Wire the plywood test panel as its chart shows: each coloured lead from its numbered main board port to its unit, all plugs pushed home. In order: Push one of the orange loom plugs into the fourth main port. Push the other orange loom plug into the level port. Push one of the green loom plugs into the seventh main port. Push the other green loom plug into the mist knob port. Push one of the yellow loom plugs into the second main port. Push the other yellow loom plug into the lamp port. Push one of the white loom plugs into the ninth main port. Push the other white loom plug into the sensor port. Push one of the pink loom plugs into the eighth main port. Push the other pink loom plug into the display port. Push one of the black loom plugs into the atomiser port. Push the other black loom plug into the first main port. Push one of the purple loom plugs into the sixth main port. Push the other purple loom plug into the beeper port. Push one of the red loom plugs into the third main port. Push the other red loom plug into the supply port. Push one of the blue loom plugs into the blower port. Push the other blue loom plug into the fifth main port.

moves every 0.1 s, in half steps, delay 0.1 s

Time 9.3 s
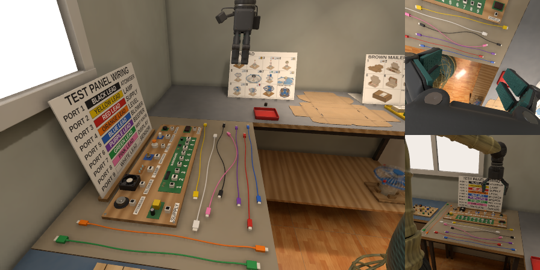C532 R534537429499600500517500598112e610450340

R503516495505494491500e498500504
R505518496506490489500e495502502
R503522495507488486500e491504500
R503526495509486482500e488504501
R503528495510484481500e487504500
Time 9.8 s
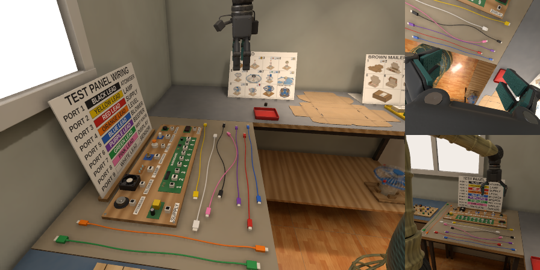C532 R535541428509599506510494599112e609451340

R504528493513482480500e488504498
R502530492514478478500e488506498
R499530493515476476500e485506499
R496530495518474475500e484508501
R493528496520470474500e482508500
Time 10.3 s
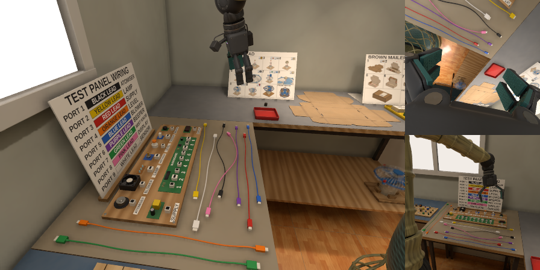C532 R536550426526594521488481598112e605452340

R488526496520466474500e482508500
R481526492520464474500e480508499
R475526491520462474500e479510500
R467524489522460475500e479510500
R460522486522456475500e480510499
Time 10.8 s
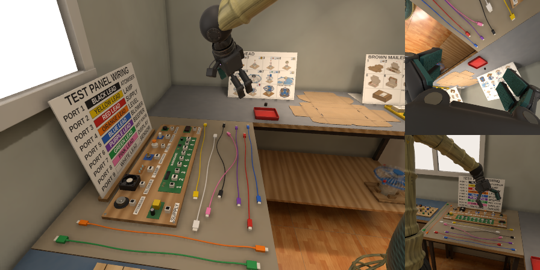C532 R531557425536580548452471583112e600454340

R452520479521454477500e479510498
R443520475521452477500e479510498
R437520469522450480500e480512499
R431522459521448482500e483510498
R427522450518446483500e483510498
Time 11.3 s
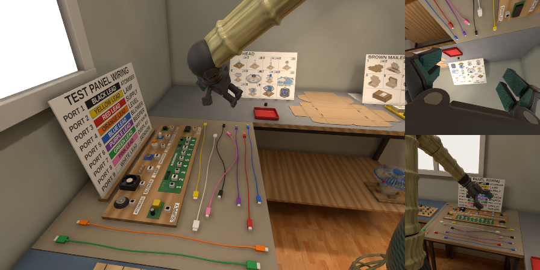C532 R517563419523560577416472547112e594457340

R423522441517446484500e483510498
R421524431516446486500e483510498
R424524421515446490500e483508498
R426526413514446491500e485508499
R428526405514446491500e485510499
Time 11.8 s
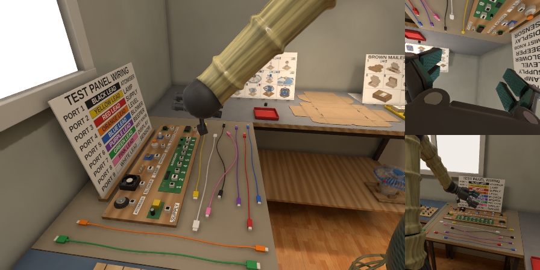C532 R496569401488545589402481496112e589460340

R433526399511446492500e487510500
R441524394508448493500e488508501
R449524392508450493500e488508501
R454524390507452495500e488508501
R460522391506454497500e488506501
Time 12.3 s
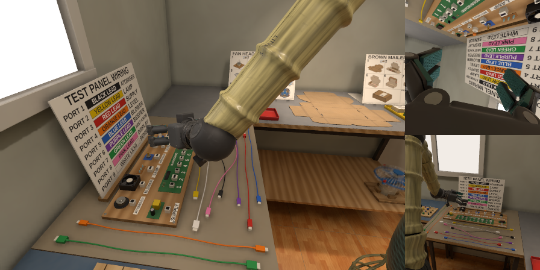C532 R479576373449538577415492448112e585463339

R469518396505458498500e490506502
R476516399504462497500e492506503
R481516407504464497500e494504503
R488512415503468499500e494504503
R493510424501472498500e494502503
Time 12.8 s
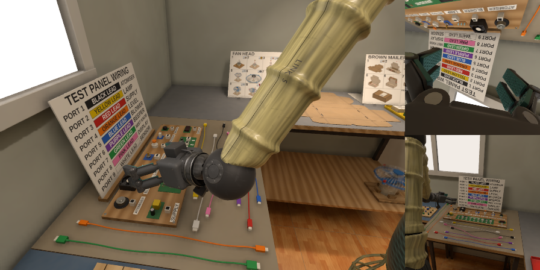C532 R471581344425536555440498420112e582465339

R494508434500476500500e496502503
R497506446500480500500e496502503
R499506459500484500500e498502504
R500502470500488500500e498502504
R500502482e498502504
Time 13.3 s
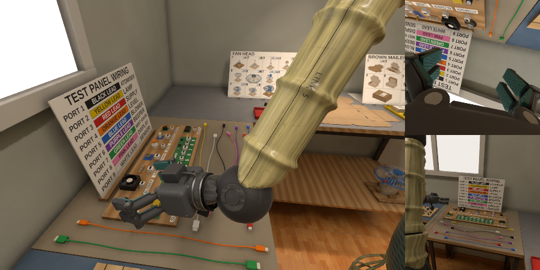C532 R469583327415536539458500409112e581466339

R499500493500496500500
hold
R502500501500500500500
hold
R500500500500500500460
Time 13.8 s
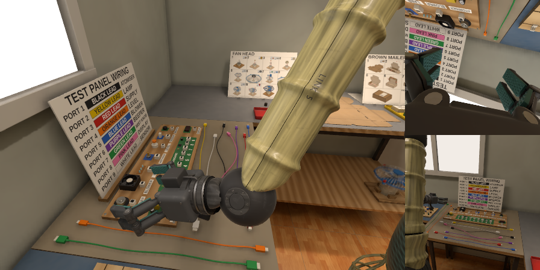C532 R469584324414536536462500408112e580466339

R487506502500500500460e481510519
R469514506500500500460e459524544
R450524510500500500460e448536543
R434530513500500500469e448542522
R424536512e444550507
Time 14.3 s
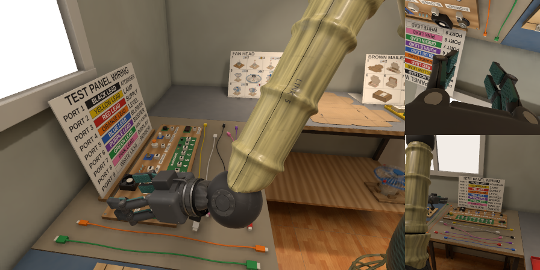C532 R463587326414536536461500408056e573471346

R413544515e439558504
R410550516e437562503
R417550515e442562503
R433546512e449558502
R445544510e458552503
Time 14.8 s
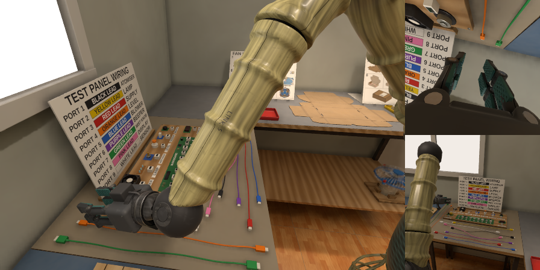C532 R440599329414536536461500408040e557486347

R456536506e467544503
R466528505e474536502
R480518503
R493510501
hold
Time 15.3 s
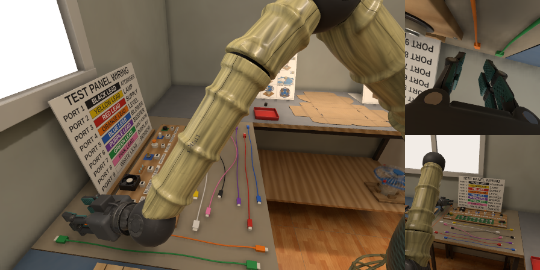C532 R429608331414536536461500408040e549497347

hold
hold
hold
R492512503500500500486
R485524508
R488528505
